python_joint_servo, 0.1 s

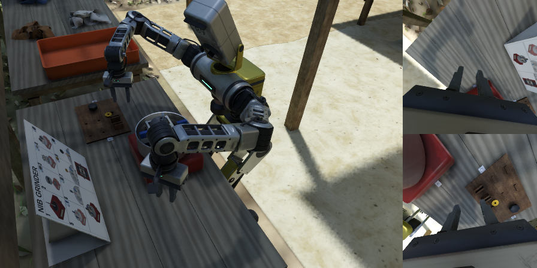R joints 124 47 -110 107 -67 88 -3, 411 -196 179, 0 1 -100, 86 -51 0, 46. L joints 127 47 -112 57 -73 108 -137, 500 410 281, 0 0 -100, 58 -82 0, 30. Torso joints 279. Base. Camera 709 898 990, -40 -62 -68, -86 52 3
right.servo_j([2.156, 0.817, -1.923, 1.873, -1.170, 1.539, -0.059])
right.gripper.move(0.046)
left.servo_j([2.214, 0.827, -1.960, 0.999, -1.266, 1.880, -2.391])
left.gripper.move(0.030)
torso.move(0.279)
base.move(0.000, 0.000, 0.000)

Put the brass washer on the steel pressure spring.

right.servo_j([2.102, 0.907, -1.963, 1.855, -1.261, 1.525, -0.171])
